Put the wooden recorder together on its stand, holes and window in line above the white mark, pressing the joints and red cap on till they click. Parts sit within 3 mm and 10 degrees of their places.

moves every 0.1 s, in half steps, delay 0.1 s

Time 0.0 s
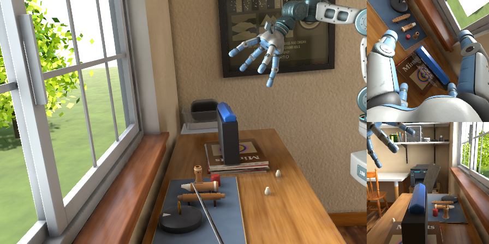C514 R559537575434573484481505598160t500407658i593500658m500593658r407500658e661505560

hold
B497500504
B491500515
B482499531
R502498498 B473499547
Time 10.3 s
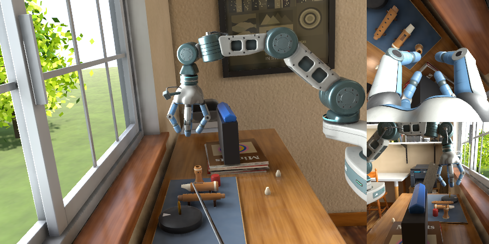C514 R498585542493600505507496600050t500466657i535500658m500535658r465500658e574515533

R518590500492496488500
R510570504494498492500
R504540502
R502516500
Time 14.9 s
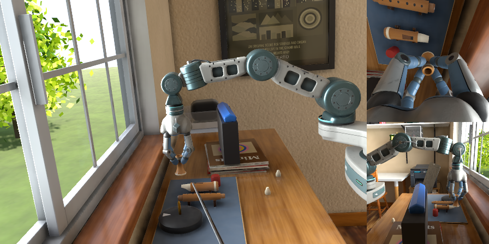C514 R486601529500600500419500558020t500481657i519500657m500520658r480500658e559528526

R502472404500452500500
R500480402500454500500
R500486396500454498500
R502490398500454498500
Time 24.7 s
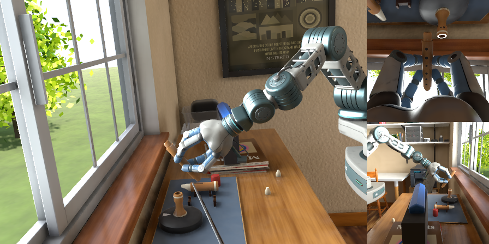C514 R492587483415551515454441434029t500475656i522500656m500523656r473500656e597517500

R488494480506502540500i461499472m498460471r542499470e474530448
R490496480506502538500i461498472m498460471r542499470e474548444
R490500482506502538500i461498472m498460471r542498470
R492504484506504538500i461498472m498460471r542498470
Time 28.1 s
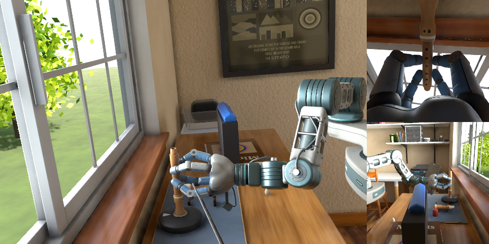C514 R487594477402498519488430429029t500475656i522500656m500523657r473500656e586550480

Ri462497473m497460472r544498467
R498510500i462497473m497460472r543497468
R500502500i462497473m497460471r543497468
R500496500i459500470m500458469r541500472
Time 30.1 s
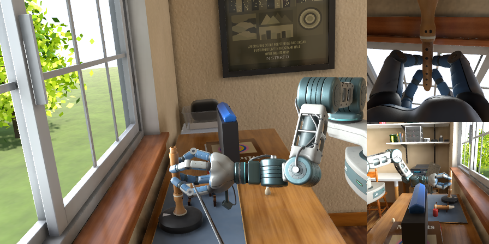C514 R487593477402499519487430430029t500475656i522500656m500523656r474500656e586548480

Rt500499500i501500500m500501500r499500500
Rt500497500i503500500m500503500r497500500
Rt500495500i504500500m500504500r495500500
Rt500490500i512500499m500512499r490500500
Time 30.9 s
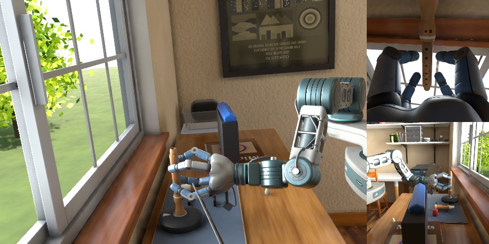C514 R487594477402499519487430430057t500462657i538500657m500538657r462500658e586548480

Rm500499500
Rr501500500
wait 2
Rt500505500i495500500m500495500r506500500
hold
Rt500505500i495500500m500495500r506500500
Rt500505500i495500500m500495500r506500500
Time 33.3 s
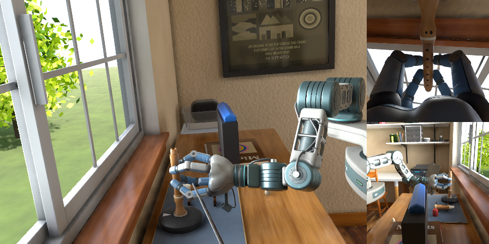C514 R487594477403497526483430431030t500477655i524500656m500526656r476500657e585552477

R498512494500522498500e504546486
R498512494500518498500
R498514494500514498500
R498512494500514498500
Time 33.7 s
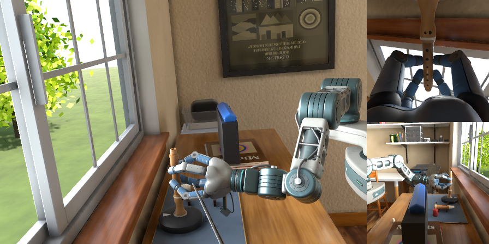C514 R487594477408497539474430434030t500477655i524500656m500526656r476500657e585560474

R502508498e538600534
R502504498498500498500e532560528
R500502498e514518512
R500502498500498498500e504500502
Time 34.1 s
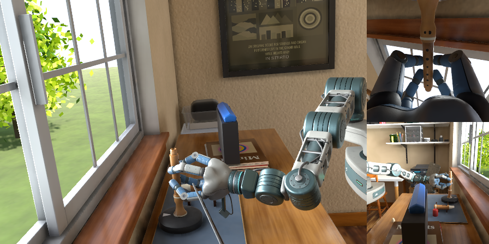C514 R487594477410498543471430435030t500477655i524500656m500526656r476500657e590572479

Re502500500
hold
hold
R500500498500496500500
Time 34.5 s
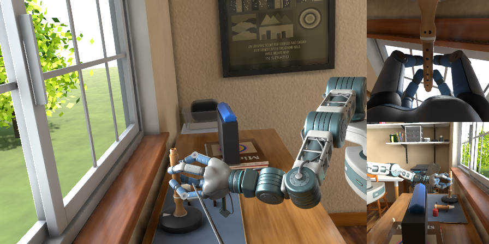C514 R487594477410498543471430435030t500477655i524500656m500526656r476500657e590572479

R500496500500490500500
R502494502500480500500
R502492502500472500500e530438530
R502494502498466500500
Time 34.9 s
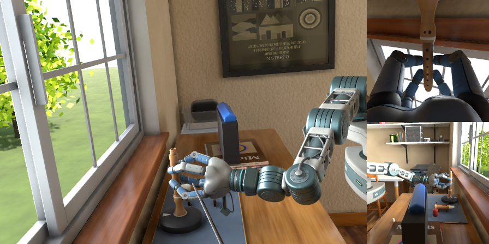C514 R487594476406498534477430432030t500477655i525500656m500526656r476500656e595565484

R502498504498462498500
R504498504498472498500e498432522
R502500502
hold
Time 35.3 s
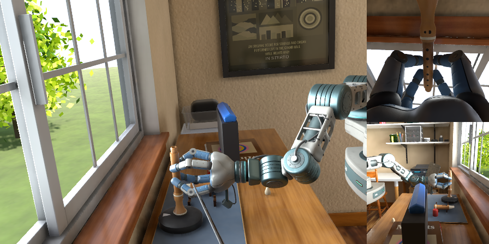C514 R487593477401498513492430429030t500477655i524500656m500526656r476500656e596553489

R502502500500500500500
hold
R500500500
hold
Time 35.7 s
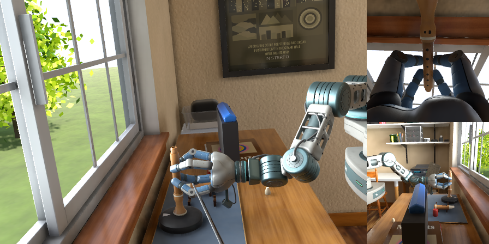C514 R487593477401498513492430429030t500477655i525500656m500526656r476500656e596553489

R500502500
R500506502498500498500
R498510506496500498500e490498498
R498514504e488500496
R498516502498502500500e488502494
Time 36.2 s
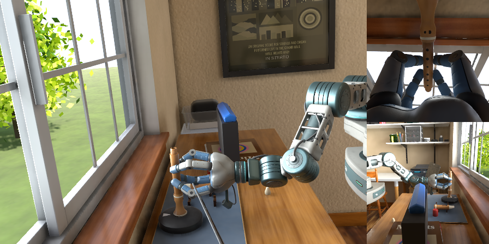C514 R487594477401499513492429430030t500477655i524500656m500526656r476500657e595553488

R500514500498506498500e490508488
R500514498500512498500e490518480
R500514498500514498500e488518478
R498512498500514498500
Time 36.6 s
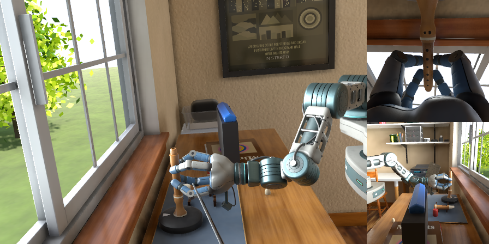C514 R487595477402498518489429431030t500477655i524500656m500526656r476500657e592555485

R500506500
R500502500t500518490i471500483m500470483r530500482
R500500502498500498500t500504498i493500497m500492497r508500497
Rt500499500i501500500m500502500r498500500
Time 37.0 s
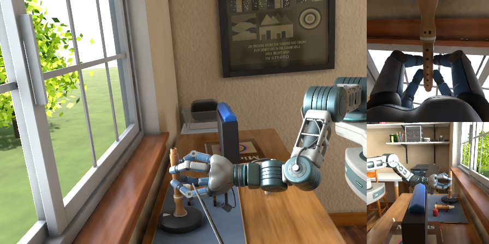C514 R487594477403498522486429431030t500477655i525500656m500526656r476500657e592555484

Rt500497500i503500500m500503500r497500500
Rt500494500i506500500m500506500r492500500
Rt500489501i510500500m500510500r488500500
R500500500t500488501i510500500m500510500r488500500
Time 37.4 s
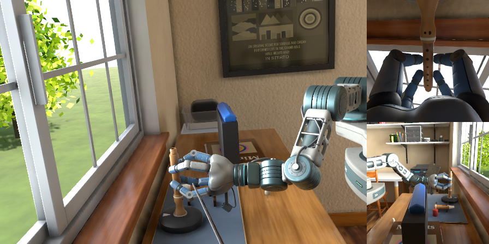C514 R487595477402499522485428432042t500471656i530500657m500531657r470500657e592554484

Rt500494501i506500500m500504500r494500500
Ri502500501m500500501r499500501
hold
Rr501500500
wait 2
R524500496t500496501i504500500m500504500r496500500
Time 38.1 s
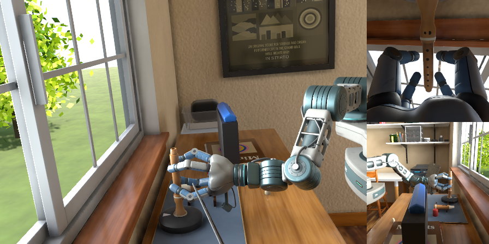C514 R487595477402499522485428432055t500463657i537500658m500537658r463500657e592554484

R546500492500500498500
R554500496500498490500m500504500e532456494
R546502512498498480500e522426502
R534502524494498470500e514404516
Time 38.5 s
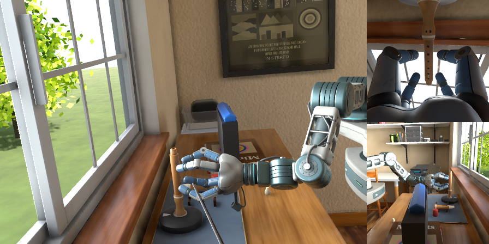C514 R496595476402504521483429432063t500459658i541500658m500541658r459500658e598546483

R526502528494498464500e512396532
R520502532494496462500e506396544
R516502536494496462500e502402552
R514504540492496462500e502412560
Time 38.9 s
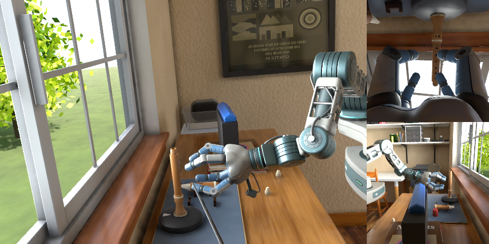C514 R501596483406528518467432434063t500459658i541500658m500541658r459500658e599525491

R514504544492496462500e502422566
R514506546494496462500e500426568
R512508546494496462500
R510508548494496462500
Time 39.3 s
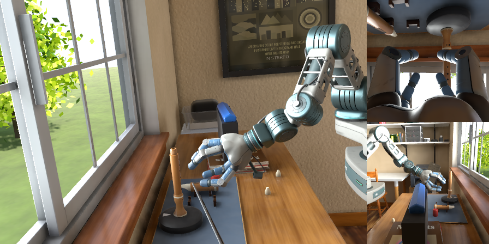C514 R504598491415550514453439436064t500459658i541500658m500541658r459500658e600513502

R510506550494496462500
R510508550492496462500
R508510548492496462500
R506510548492496462500
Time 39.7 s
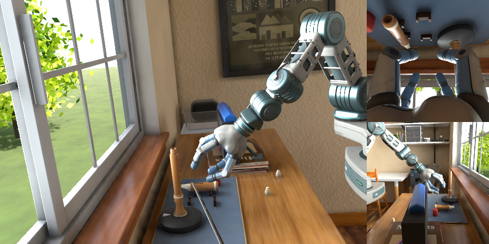C514 R508601502434574508439452437064t500459658i541500658m500541658r459500658e601505517

R504510546494496462500
R504514546494496462500
R502516544494496462500
R502516540492496462500
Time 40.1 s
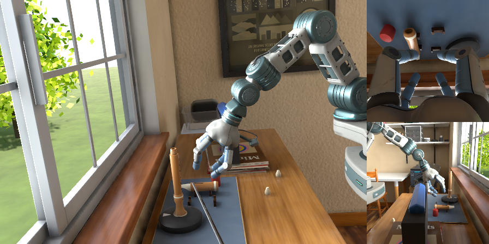C514 R510604511456590503429467437064t500459658i541500658m500541658r459500658e595505524

R500516536492496464500
R500518530494496464500
R500518526494496462500
R500524522494496464500
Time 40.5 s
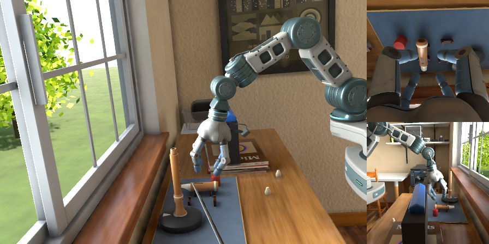C514 R510607518478597497425481437064t500459658i541500658m500541658r459500658e587508528

R498528518494496470500
R500530508496498482500
R500528502
R502516500
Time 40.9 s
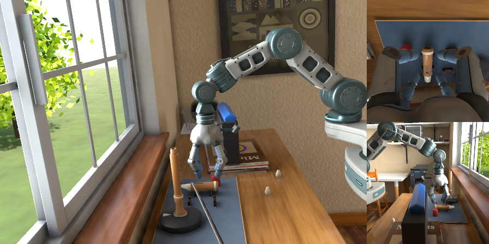C514 R511613521500600493424495435064t500459658i541500658m500541658r459500658e575515530

hold
hold
R498520498
R498538496502500498500e488522496
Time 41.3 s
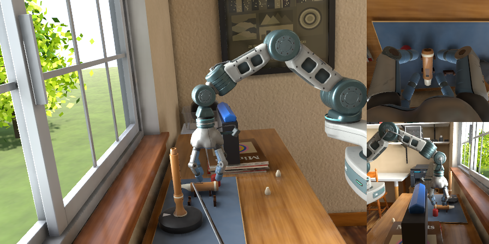C514 R511614521499600493424495435064t500459658i541500658m500541658r459500658e574516530

R500542496
R500534498
R500524498
R500518498
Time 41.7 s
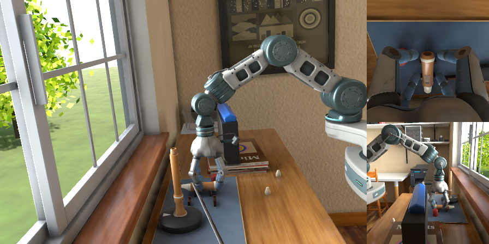C514 R511622520500600494424496435064t500459658i541500658m500541658r459500658e572520529

R500510500
hold
R500500500
Rt500506500i495500500m500494500r505500500
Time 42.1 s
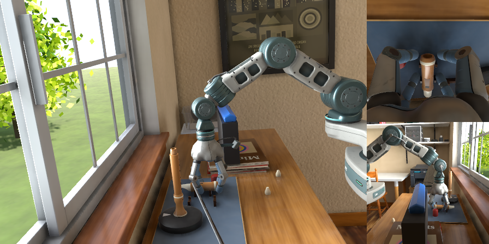C514 R511624520500600494424496435064t500459658i541500658m500541658r459500658e571521529

hold
Rt500506500i495500500m500494500r505500500
Rt500506500i495500500m500494500r505500500
Rt500506500i495500500m500494500r505500500
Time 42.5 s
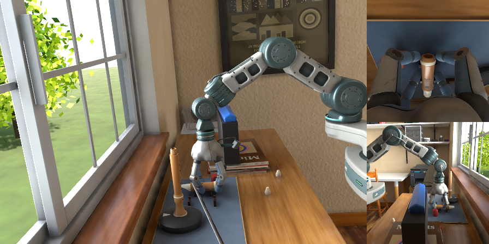C514 R511624520500600494424496435049t500466658i536500658m500535658r465500658e571521529

Rt500503500i495500500m500494500r505500500
Rt500500499i500500499m500497500r505500500
Rt500503499i498500499m500498499r501500500
Rt500516494i479500492m500480491r518500492
Rt500527488i462500481m500463480r535500481
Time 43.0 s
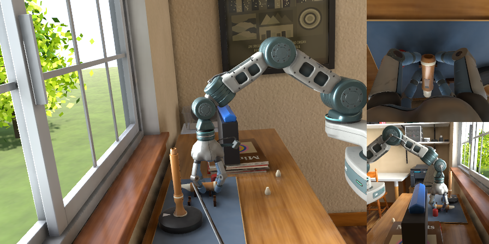C514 R511624520500600494424496435044t500468658i535500658m500531658r468500658e571521529

Rt500533481i453500470m500454469r545500470
hold
Rr542500472
Rt500531483i455500471
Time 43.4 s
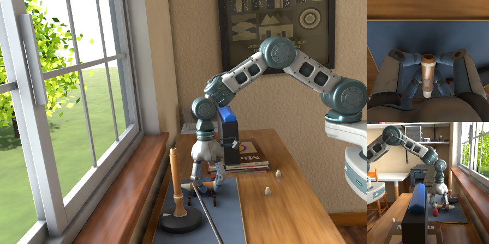C514 R511624520500600494424496435038t500471656i532500657m500529657r471500656e571521529

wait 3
Re492484494
Re482472488
Re482472486
Re484478486
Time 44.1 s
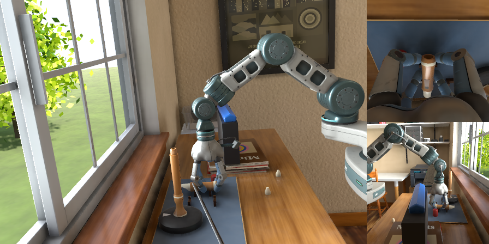C514 R511624520500600494424496435038t500471656i532500657m500529657r471500656e570518528

Re484478484
Re484480482
Re486480480
Re486484480
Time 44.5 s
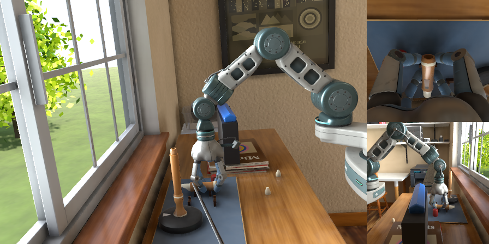C514 R511625520500600493424496435038t500471656i532500657m500529657r471500656e565512524

Re488484478
Re488488476
Re490490476
Re490492476
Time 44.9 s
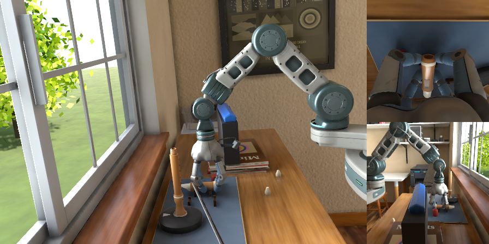C514 R511624520500600493424496435038t500471656i532500657m500529657r471500656e563510519

Re492494474
Re492496474
Re494498474
Re494498474
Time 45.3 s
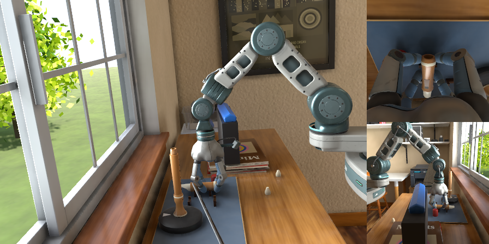C514 R511624520500600493424496435038t500471656i532500657m500529657r471500656e562509515

Rt500530484m501456470e496502472
Re496504472
Ri455500470m501456470e498506474
Rm501456470e500506474
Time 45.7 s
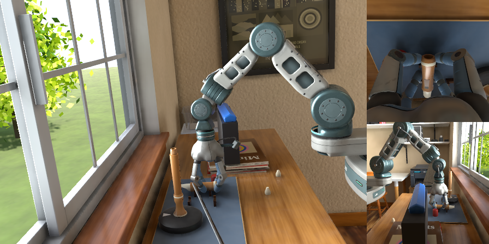C514 R511624520500600493424496435038t500471656i532500657m500529657r471500656e560510509

Rm501456470e500510474
Rm501456470e502510474
Rm502456470r542500471e502512474
Rm502456470e504514474
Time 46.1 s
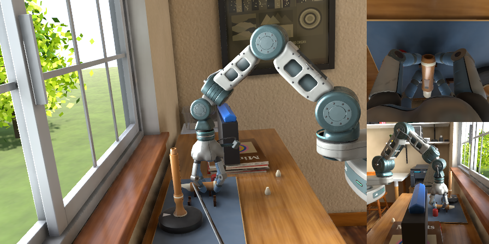C514 R511624520500600493424496435038t500471656i532500657m500529657r471500656e561512503

R498490500m502456470
R498476500m502456470
R492446500m502456470
R488416496m502456470
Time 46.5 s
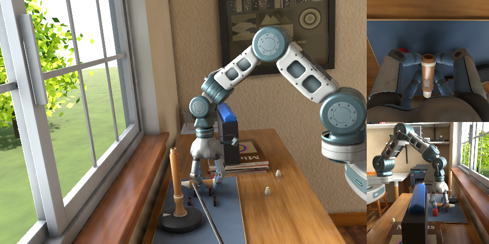C514 R510619520500600494424496435038t500471656i532500657m500529657r472500656e563511500

R484400488502502510500m502456470
R484404484508506520500m502456469e556460456
R484414478510510528500m502456469e566462444
R482420470512510532500m502456470
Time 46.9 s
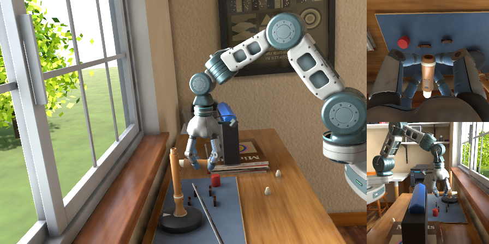C514 R507601518490599497423491437038t500471656i532500657m500529657r472500656e570505495

R480424470512510534500m502456470
R478426468512510534500m502456470
R478430462514510536500m502456470
R478434460514510536500m502456470
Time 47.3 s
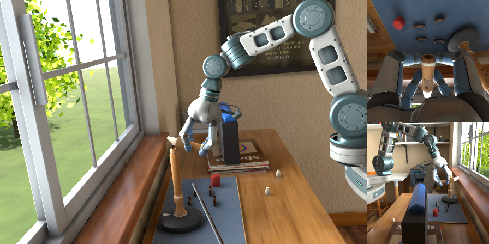C514 R502585511466594508422477442038t500471656i532500657m500529657r472500656e584498483

R478438458514510534500m502456470
R476442458512510534500m502456470
R476448456512510536500m502456470
R478452454514512536500m502456470
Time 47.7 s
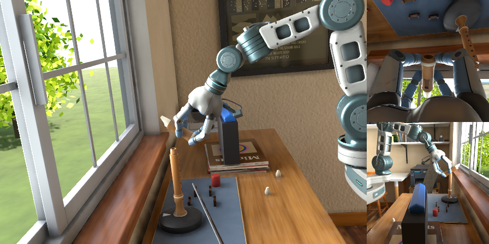C514 R496572503445581519426463444038t500471656i532500657m500529657r472500656e596495473

R478458454514512534500m502456470
R478464454514510534500m502456470
R478470456512510534500t500529485m502456470
R480474456512510536500m503456470
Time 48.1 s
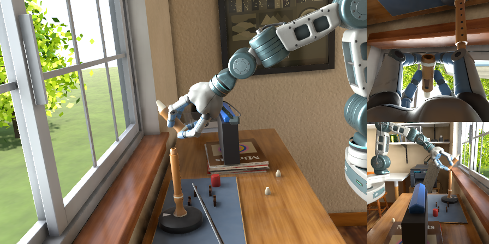C514 R490562493427560533433449446038t500471656i532500657m500529657r471500656e603495463

R484482458514510536500m503456470
R486486460514512536500m503456470
R488492462514512536500m503456470
R488500464514510536500m503456470
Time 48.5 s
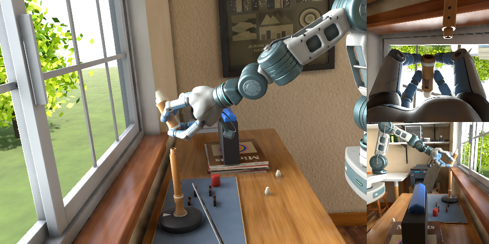C514 R487558484418536544444438445038t500471657i532500657m500529657r472500656e599497455

R492508470514510534500m503456470
R496514474512510534500m503456470
R502528478512510532500m503456470
R508544482510510528500m503456470
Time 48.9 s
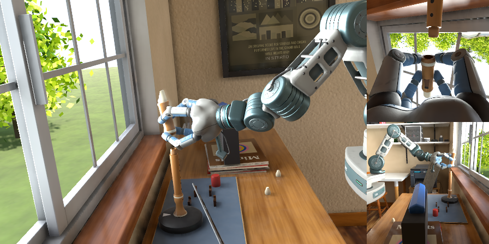C514 R486560479415514551455432443038t500471657i531500657m500529657r472500656e591504446

R510544488508506518500m503456470
R508532496m503456470
R506516502m503456470
Rm503456470
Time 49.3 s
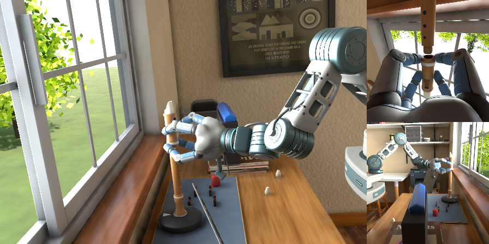C514 R487567477416503554460430441038t500471657i531500657m500529657r472500656e582517438

Rm503456470
Ri454500470m503456470
Rm503456470
Rm503456470
Rm503456470
R500500502500492500500m503456470
R500500502502482502500m503456470
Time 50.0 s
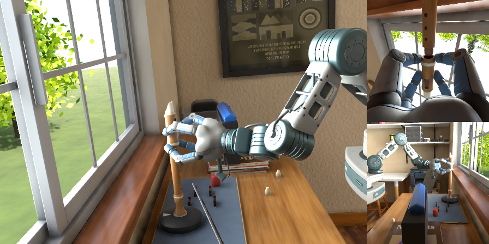C514 R487567477415503553460430441038t500471657i531500657m500529657r472500656e582516438

R502500504502476502500m503456470
R502500504502474500500m503456470
R500500504502474500500m503456470
R500500502502474500500i454500469m503456470
